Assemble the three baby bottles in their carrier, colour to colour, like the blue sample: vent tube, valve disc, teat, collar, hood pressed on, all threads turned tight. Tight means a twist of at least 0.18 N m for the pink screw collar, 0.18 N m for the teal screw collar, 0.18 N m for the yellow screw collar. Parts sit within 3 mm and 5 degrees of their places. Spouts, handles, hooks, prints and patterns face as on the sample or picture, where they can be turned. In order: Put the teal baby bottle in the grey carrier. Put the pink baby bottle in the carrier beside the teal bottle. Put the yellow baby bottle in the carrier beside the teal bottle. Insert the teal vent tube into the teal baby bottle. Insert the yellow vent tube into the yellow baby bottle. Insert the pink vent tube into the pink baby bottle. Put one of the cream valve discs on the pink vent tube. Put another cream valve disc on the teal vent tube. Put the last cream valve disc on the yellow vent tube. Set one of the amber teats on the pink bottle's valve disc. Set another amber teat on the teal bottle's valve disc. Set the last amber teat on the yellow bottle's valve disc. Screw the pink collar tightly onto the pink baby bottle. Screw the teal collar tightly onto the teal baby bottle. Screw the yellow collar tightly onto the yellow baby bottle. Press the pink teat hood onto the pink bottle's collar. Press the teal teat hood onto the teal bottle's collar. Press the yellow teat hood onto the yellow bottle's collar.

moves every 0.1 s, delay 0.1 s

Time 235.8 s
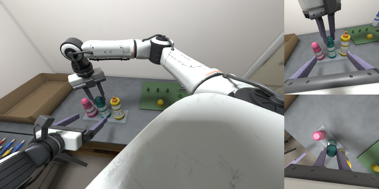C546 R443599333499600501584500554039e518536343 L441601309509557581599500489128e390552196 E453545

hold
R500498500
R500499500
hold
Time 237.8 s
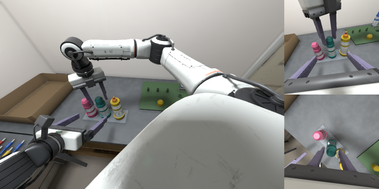C546 R443597333499600501584501554060e518536343 L441601309509557581599500489128e390552195 E453545

R511467502
R526472505
R540483509
R548494511
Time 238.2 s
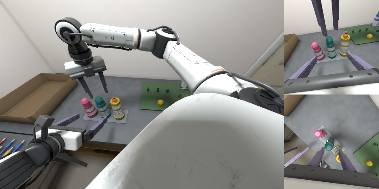C546 R451584334498600501584501555060e528530346 L441601310509557582599500489128e390552196 E453545

R550501512e548500507
R551505512
R551506511
R551507511
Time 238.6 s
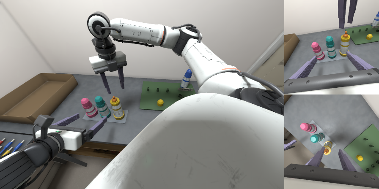C546 R473584340498600501584501554060e551531348 L441600310509557582599500489128e390552196 E453545

R551507511
R550506511
R550506511
R551507511
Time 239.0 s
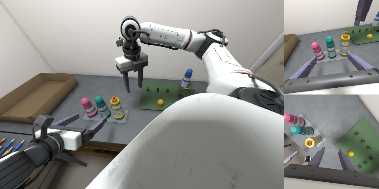C546 R495587345498600501584501554060e573535344 L441600310509557582599500489128e390552195 E453545

R551508512
R549512511
R546517510
R540527509
